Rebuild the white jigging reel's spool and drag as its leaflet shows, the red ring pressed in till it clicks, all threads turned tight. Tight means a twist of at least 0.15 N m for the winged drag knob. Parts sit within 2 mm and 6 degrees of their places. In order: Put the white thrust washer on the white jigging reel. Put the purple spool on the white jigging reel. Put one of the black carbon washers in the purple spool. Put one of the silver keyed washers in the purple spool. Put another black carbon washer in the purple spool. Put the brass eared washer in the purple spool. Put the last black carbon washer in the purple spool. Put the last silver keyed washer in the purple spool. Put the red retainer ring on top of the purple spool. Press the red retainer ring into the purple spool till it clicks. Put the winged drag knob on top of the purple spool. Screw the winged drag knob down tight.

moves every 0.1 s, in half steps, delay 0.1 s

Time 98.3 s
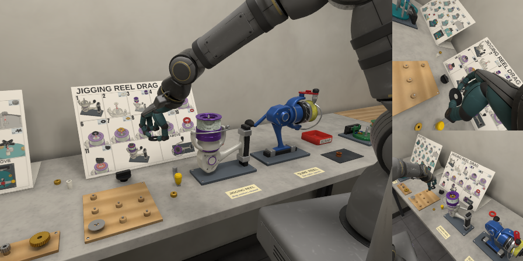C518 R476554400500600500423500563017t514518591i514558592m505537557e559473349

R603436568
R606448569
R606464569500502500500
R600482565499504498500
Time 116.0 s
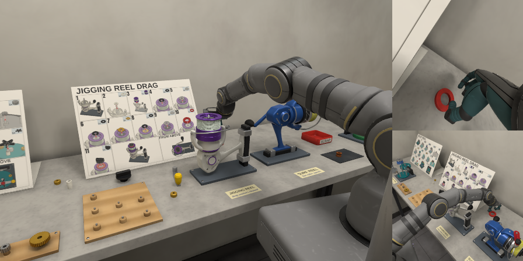C518 R524586489500600500494500600020t514516591i514563592m505536563e553517391

R502498499
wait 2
Rt500499500i500501501
Rt500496506i500506507m499501509
Rt501487512i502516512m499511528
Rt501478512i503520511m499537540
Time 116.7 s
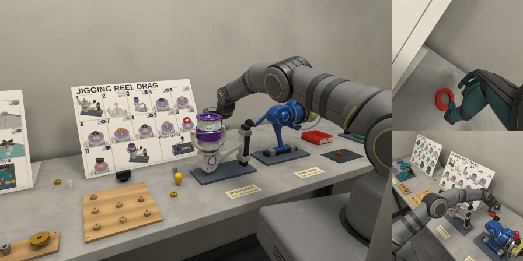C518 R524586489500600500494500600023t514515592i514565595m505536565e553516391

Rt500478506i506518504m501549531
Rt498486501i502509500m501540514
Rt498494499i503504499m501523501
hold
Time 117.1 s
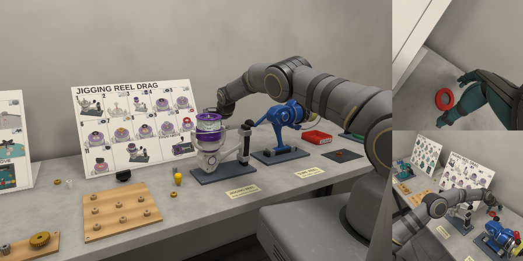C518 R524586489500600500494500600080t513491604i518589604m505584606e553516391

hold
R502502499t500506501i501492501m500493500
R502506499t500511501m500487500
R502512499t500507501i500493501
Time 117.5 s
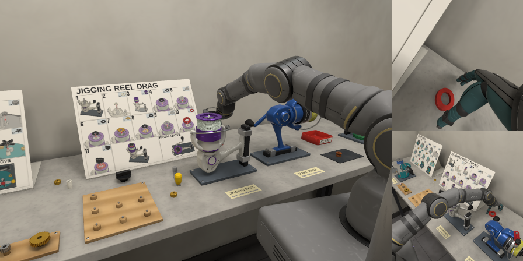C518 R524586489500600500494500600080t512491604i520587605m505588605e553516391

R502518499t500505500i500495500
R503524501t500504500i500498500
R503530501t501519500i499491501m500492500
R502526499t500501500i500499500m500499500
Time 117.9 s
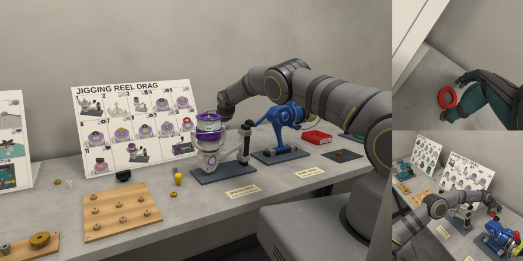C518 R524589489500600500494500600063t513502605i520578605m505576605e553518392

R500518500m500502501
R500510500i500502499m500504500
hold
R502500499t500499500
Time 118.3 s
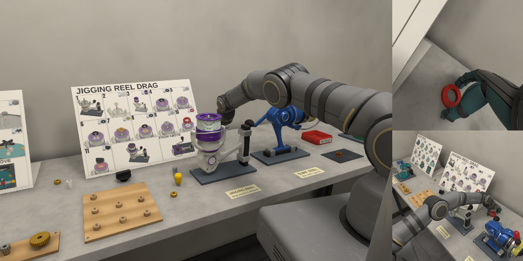C518 R524592489500600500494500600061t513502605i520576605m505576605e553520392

hold
hold
hold
Rt500504500i500494500m500495500
hold
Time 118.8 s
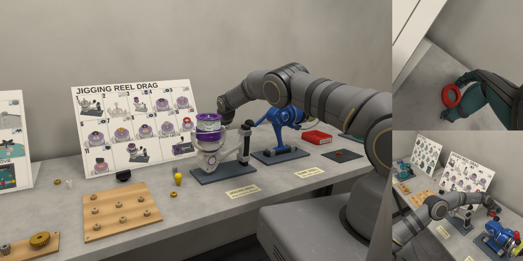C518 R524592489500600500494500600062t512502605i520576605m505577605e553520392

Ri500494500m500495500
Rt500503500i500495500m500495500
Rt500504500i500495500m500495500
Ri500495500m500495500
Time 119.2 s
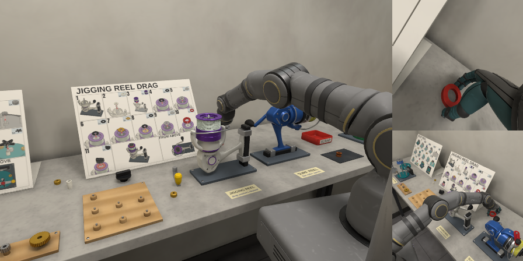C518 R524592489500600500494500600051t513506605i520569605m505571605e553520392

Rt500504500i500495500m500495500
Rt500504500i500498500m500495500
Rt500499500i500501500m500495500
Rt500500499i501500500m501500500
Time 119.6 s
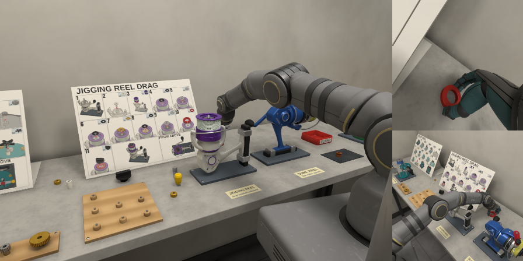C518 R524592489500600500494500600044t513508605i520565605m505565605e553520392

Rt500505500i500497500m500499500
Rt501510499i500495499m500498499
Rt501512499i499495499m500495498
hold
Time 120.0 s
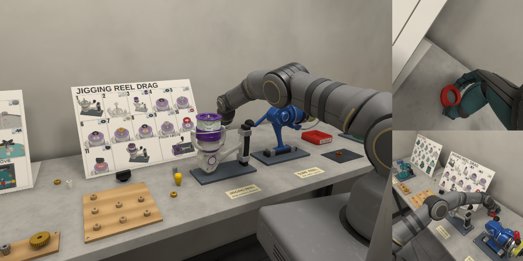C518 R524592489500600500494500600043t513509604i520565605m505564605e553520392

Rt500512499i499493500m500494499
Rt500511499
hold
hold
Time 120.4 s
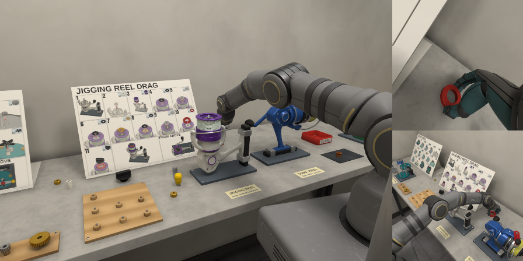C518 R524592489500600500494500600041t513510604i520565605m505563605e553520392

R502488499
R502476499
R500456494498498501500
R497438486498494501500
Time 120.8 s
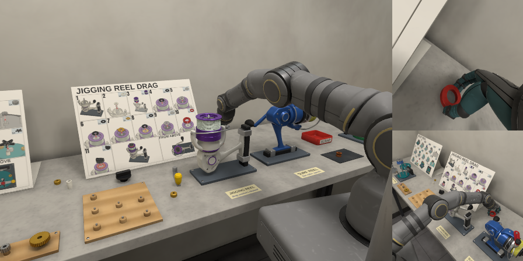C518 R524591489500600501494499600041t513510604i520564606m505563605e553519392

R494416468500490500500
R491402448500488500500
R487396426500488500500e497384435
R481396411500486500500
